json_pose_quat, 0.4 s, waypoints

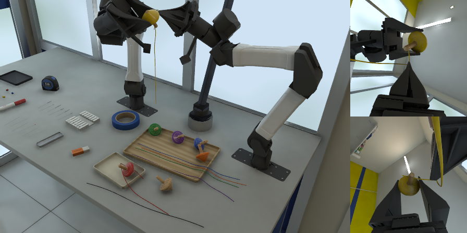R 283 5 494, 0 89 46, -91 -20 37, 46. L 229 -6 495, 58 -59 56, 0 69 73, 0. Camera 933 603 750, -66 -52 -54, -63 78 2
{"right": {"position": [0.283, 0.005, 0.494], "rotation": [0.461, -0.282, 0.435, 0.720], "gripper": 0.046}, "left": {"position": [0.229, -0.006, 0.495], "rotation": [0.876, 0.376, 0.278, 0.121], "gripper": 0.000}}

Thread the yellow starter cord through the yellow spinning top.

{"right": {"rotation": [0.461, -0.282, 0.436, 0.720], "gripper": 0.042}, "left": {"position": [0.244, 0.001, 0.485], "rotation": [0.865, 0.354, 0.340, 0.103]}}
